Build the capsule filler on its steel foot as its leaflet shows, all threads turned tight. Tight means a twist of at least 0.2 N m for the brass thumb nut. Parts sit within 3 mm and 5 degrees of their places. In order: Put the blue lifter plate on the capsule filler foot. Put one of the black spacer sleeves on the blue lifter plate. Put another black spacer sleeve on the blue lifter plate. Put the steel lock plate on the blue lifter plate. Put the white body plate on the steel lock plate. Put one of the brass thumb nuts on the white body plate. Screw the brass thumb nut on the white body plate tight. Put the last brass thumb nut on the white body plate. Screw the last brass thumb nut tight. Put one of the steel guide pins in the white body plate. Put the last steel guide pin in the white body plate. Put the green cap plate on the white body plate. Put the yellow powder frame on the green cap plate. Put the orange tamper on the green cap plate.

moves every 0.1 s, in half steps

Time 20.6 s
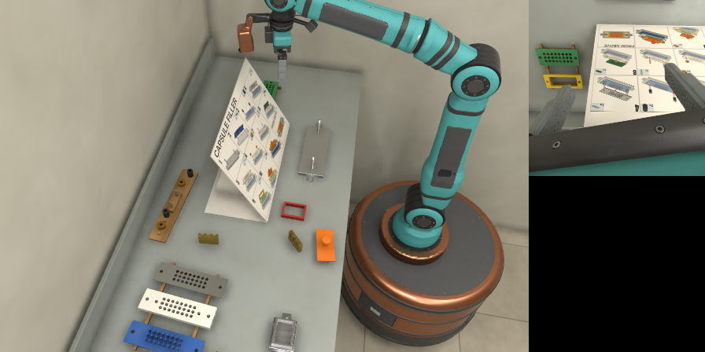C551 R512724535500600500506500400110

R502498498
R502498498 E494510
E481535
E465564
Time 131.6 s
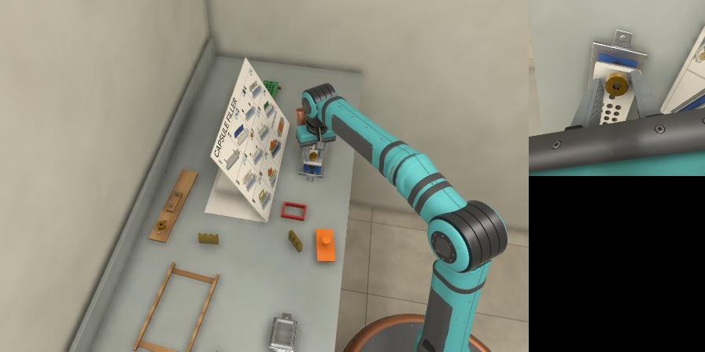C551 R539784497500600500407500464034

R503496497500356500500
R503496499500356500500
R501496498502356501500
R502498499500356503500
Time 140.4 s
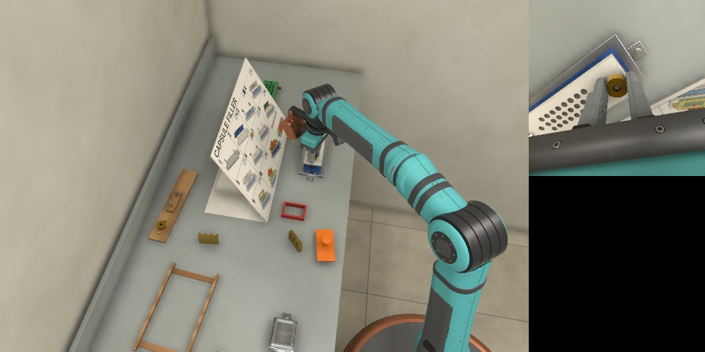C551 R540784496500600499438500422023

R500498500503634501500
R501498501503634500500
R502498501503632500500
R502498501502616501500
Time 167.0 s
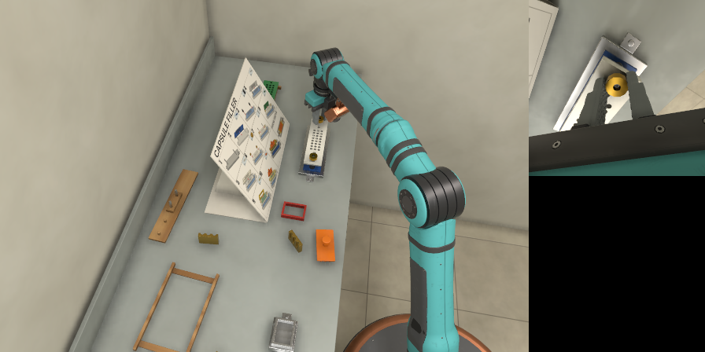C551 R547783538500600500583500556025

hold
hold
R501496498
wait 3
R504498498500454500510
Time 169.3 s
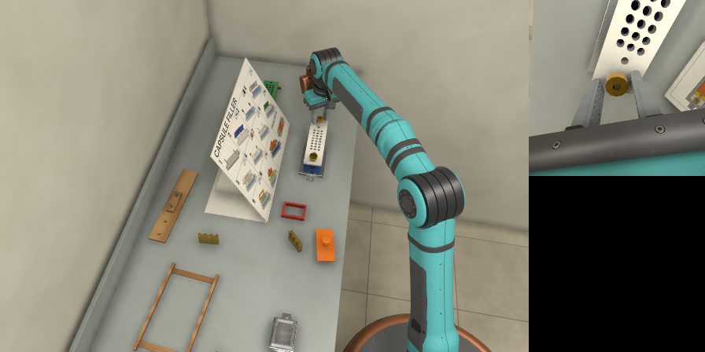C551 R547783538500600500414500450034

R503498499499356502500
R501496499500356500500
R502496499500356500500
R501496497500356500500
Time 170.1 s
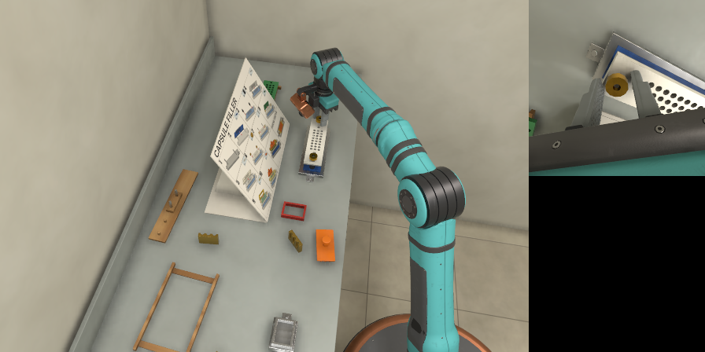C551 R547783538500600500558500418034

R501496498500354500500
R501498499500354500500
R502498499500360500479
R501498497500402500500
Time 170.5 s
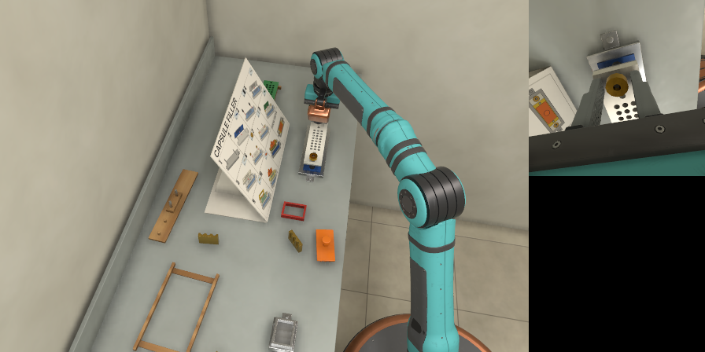C551 R547783538500600500599500488025

R502496498500454500500
R502496498500526500500
R502496498500584500500
R502498498500622500500
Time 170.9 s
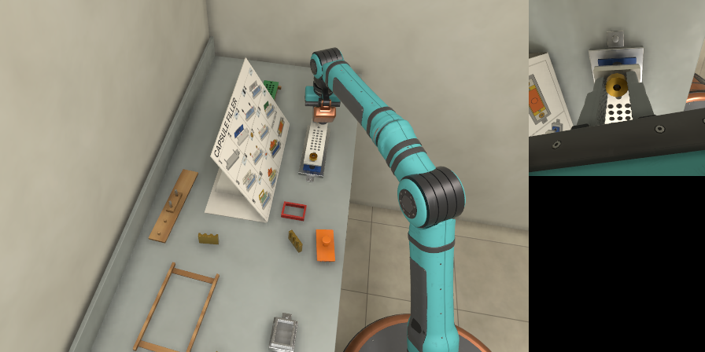C551 R547783538500600500600500490025

R502498498500638500500
R501498498500642500500
R502498499500644500500
R502498499500644500500
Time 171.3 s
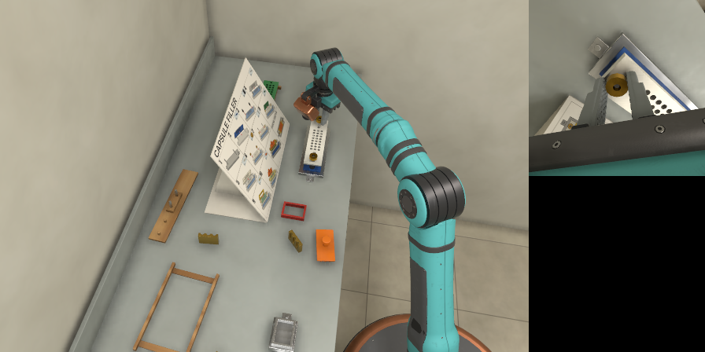C551 R547783538500600500570500429025

R501498498500644500500
R501498498500644500500
R502498499500644500500
R502498498500644500500
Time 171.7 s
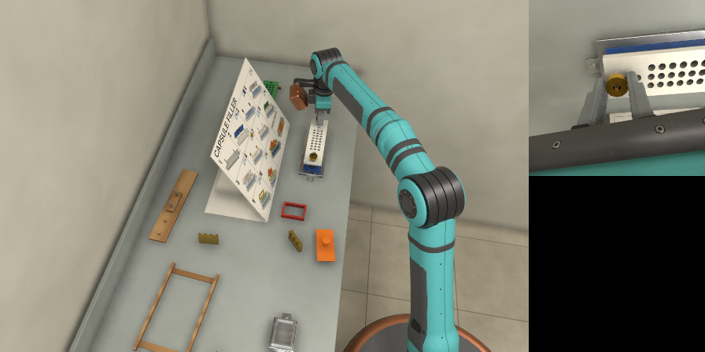C551 R547783538500600500485500401025

R502498500500642500500
R502498499500642500500
R502498499500644500500
R501498499501644501500
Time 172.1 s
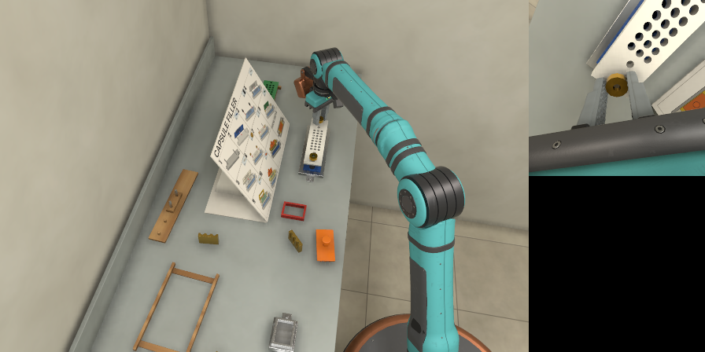C551 R547783538500600499417500444025

R501498498502644501500
R503498499502644501500
R502498498500644500500
R502498500500644500500
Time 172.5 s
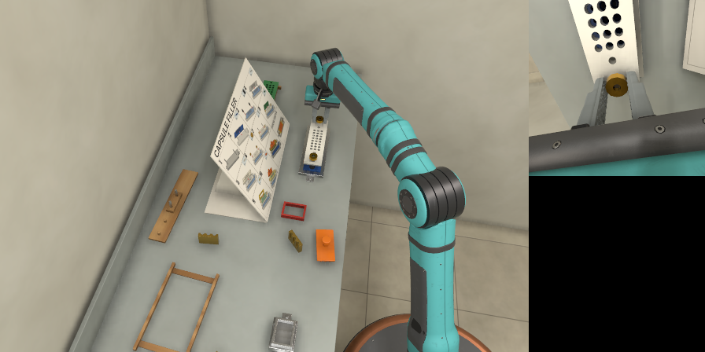C551 R547783538500600500403500523025

R502498500500642500500
R502498499500642500500
R502498499500644500500
R503498500500644500500
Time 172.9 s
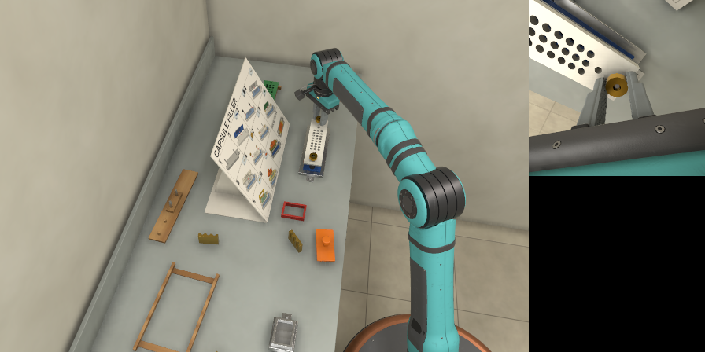C551 R547783538500600500451500587025

R503498499500644500500
R503498499500644500500
R502498498500644500500
R502498498500644500500
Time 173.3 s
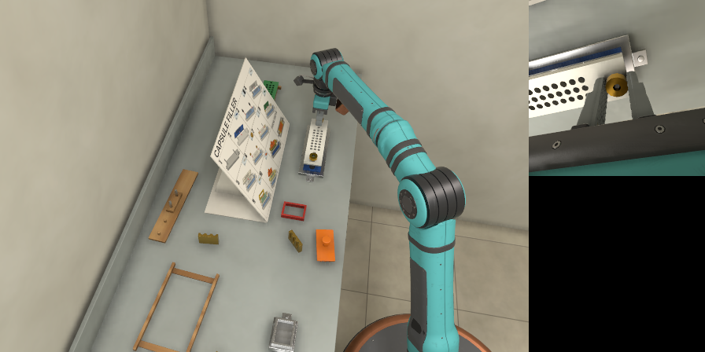C551 R547784538500600500521500598025

R504498499498638501500
R503498498498602501500
hold
R504498498500522500500
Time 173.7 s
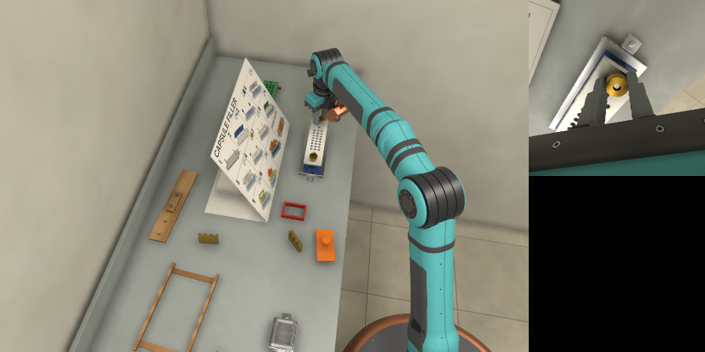C551 R547784538500600500581500559025

hold
hold
hold
R501498498500452500510
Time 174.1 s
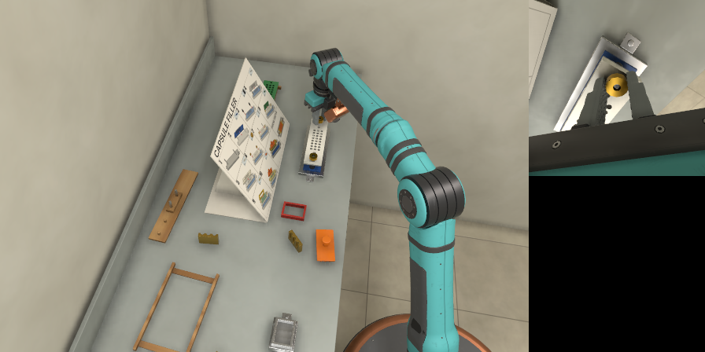C551 R547784538500600500583500556025

R501498498500406500509
R501496498500370500500
R503496497500360500500
R503496498500358500500
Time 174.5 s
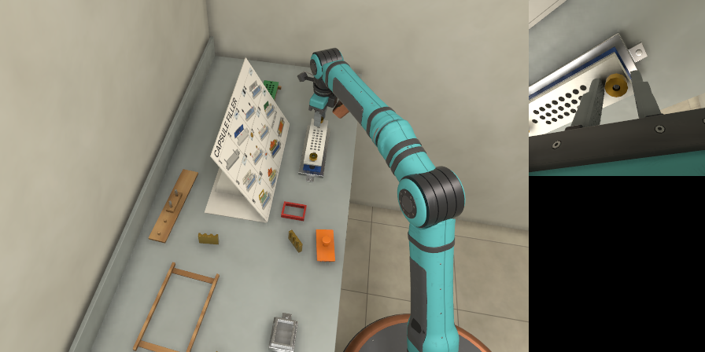C551 R547784538500600500536500593034

R503496497500356500500
R502496498500356500500
R502496498502356500500
R500498498502356500500
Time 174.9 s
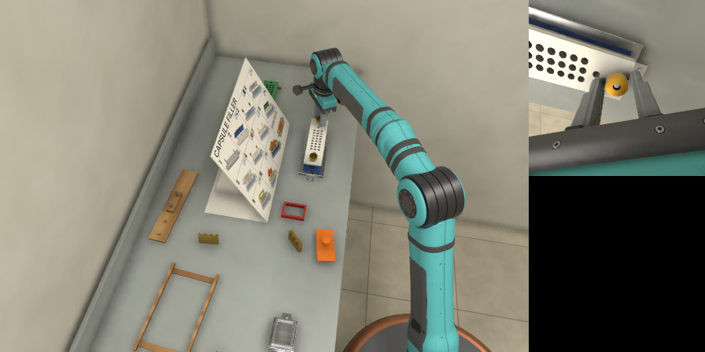C551 R547784538500600500456500590034

R501498498502356501500
R501498498500356500500
R502496499500356500500
R504496498500356500500
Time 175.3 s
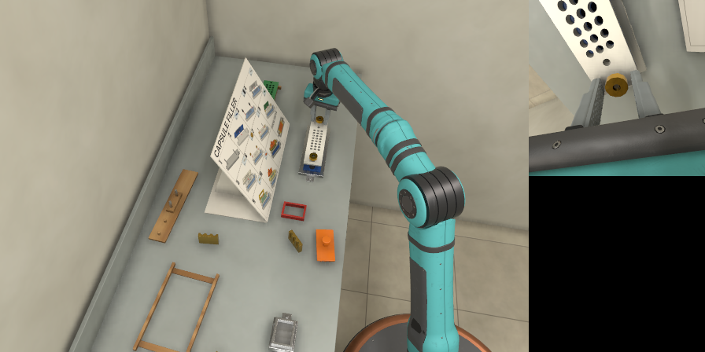C551 R547784538500600500404500528034

R503496497500356500500
R504496498500356500500
R502498498500356502500
R503498499499356502500
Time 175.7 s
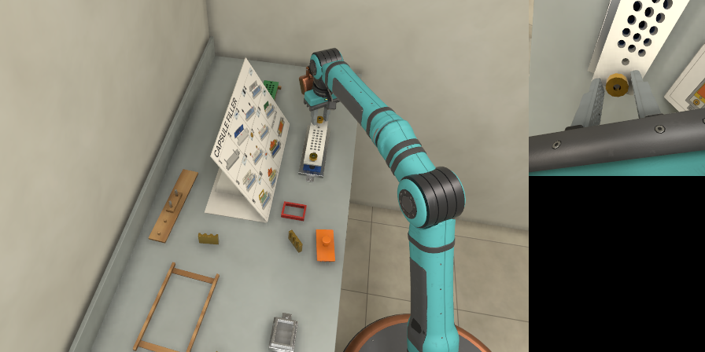C551 R547784538500600500414500448034

R503498499500356500500
R501496499500354500500
R502496499500354500500
R502496499500356500500
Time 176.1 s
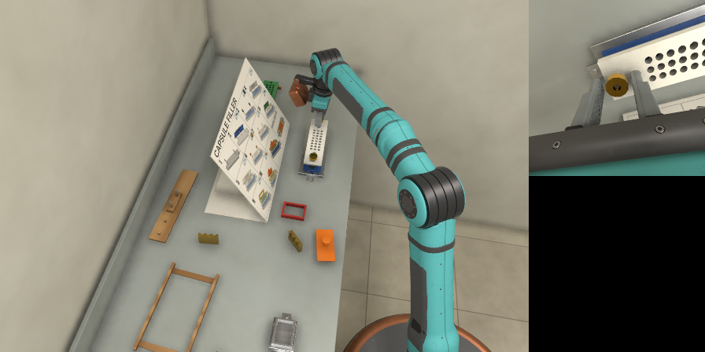C551 R547784538500600500481500402034

R502498500500356500500
R502496498500356500500
R500496498500356500500
R501496498500356500500
